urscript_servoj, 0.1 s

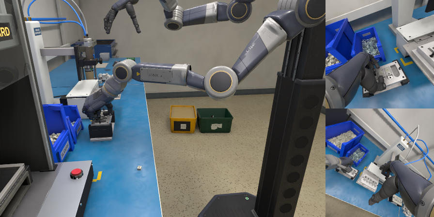R joints 24 87 -56 84 51 -99 45, 587 -112 365, 0 0 -100, 100 0 0, 96, tips 15 -12 123, 21 106 124, 4 106 125, -13 107 122, -28 104 102. L joints 1 50 -33 46 25 -50 33, 691 21 62, 0 -36 -93, -100 -6 3, 15, tips 16 -25 106, 17 -66 108, 6 -43 74, -10 -41 64, -21 -39 59. Torso joints 667. Camera 541 852 413, -10 -92 -37, -99 11 -1
servoj([0.4150, 1.5098, -0.9810, 1.4588, 0.8918, -1.7255, 0.7834]) # right
rq_move(0) # right
set_thumb([0.015, -0.012, 0.123]) # right
set_index([0.021, 0.106, 0.124]) # right
set_middle([0.004, 0.106, 0.125]) # right
set_ring([-0.013, 0.107, 0.122]) # right
set_little([-0.028, 0.104, 0.102]) # right
servoj([0.0159, 0.8734, -0.5808, 0.8034, 0.4382, -0.8741, 0.5825]) # left
rq_move(216) # left
set_thumb([0.016, -0.025, 0.106]) # left
set_index([0.017, -0.066, 0.108]) # left
set_middle([0.006, -0.043, 0.074]) # left
set_ring([-0.010, -0.041, 0.064]) # left
set_little([-0.021, -0.039, 0.059]) # left
set_torso([0.667])

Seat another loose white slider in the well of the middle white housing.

servoj([0.0220, 0.8786, -0.5781, 0.8291, 0.4357, -0.9004, 0.5871]) # left
rq_move(221) # left
set_thumb([0.017, -0.027, 0.107]) # left
set_ring([-0.010, -0.040, 0.065]) # left
set_little([-0.021, -0.040, 0.060]) # left
